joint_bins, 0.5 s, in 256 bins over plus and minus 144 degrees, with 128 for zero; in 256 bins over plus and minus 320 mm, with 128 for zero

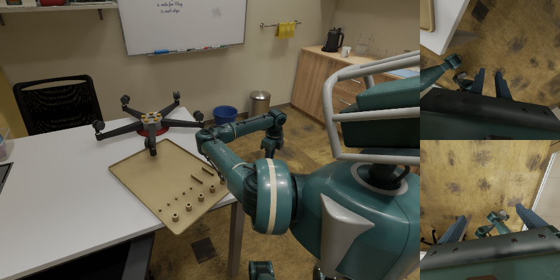R joints 113 80 -89 109 -78 111 -104, 368 -401 232, 1 0 -100, -70 -72 -1, 110. L joints 83 34 -82 97 84 -95 115, 473 131 82, 0 1 -100, 80 -60 0, 23. Torso joints 243. Base. Camera -361 313 733, 83 8 -56, 9 -100 -1

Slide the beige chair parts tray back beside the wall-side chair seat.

128 128 128 128 128 128 128 255 128 128 128 128 128 128 128 54 128 104 144 128
